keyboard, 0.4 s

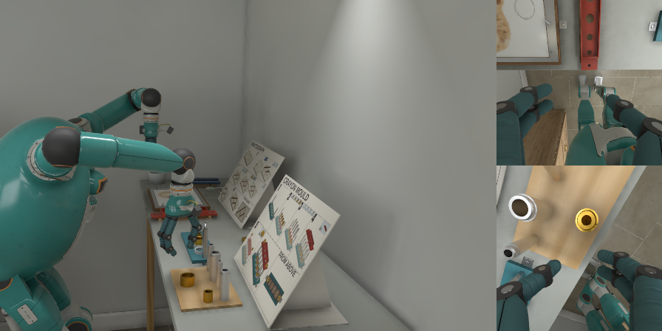R -163 476 1265, 0 100 1, -71 0 -70, 46, tips 0 -32 145, 12 31 146, -12 31 146. L -352 354 1825, 0 100 -1, 21 -1 -98, 70, tips 0 44 146, 12 -43 147, -12 -43 147. Camera 1392, 1 19 98, 100 -4 0

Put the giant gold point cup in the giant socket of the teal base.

R> d20 f18 s39 q1
